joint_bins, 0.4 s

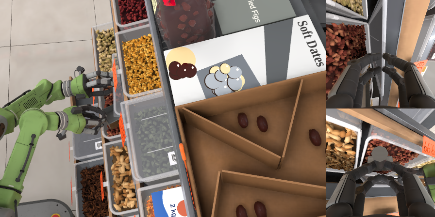R joints -70 0 36 59 114 74 122, 419 279 928, 77 27 -58, -40 91 -12, 11, tips 19 -14 146, 18 13 146, -18 5 145, -18 -5 145. L joints 56 -29 52 39 139 -84 78, 477 403 960, 98 -8 20, -20 0 98, 0, tips 18 11 146, 18 -5 142, -18 -4 143, -18 11 146. Torso joints 785. Camera 449 -333 2070, 15 47 -87, 98 -17 8

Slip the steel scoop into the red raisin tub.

141 180 87 82 126 86 163 0 128 128 128 128 128 128 128 128 128 128 128 128 128 128 128 128 128 128 128 0 128 128 128 128 128 128 128 128 128 128 128 128 128
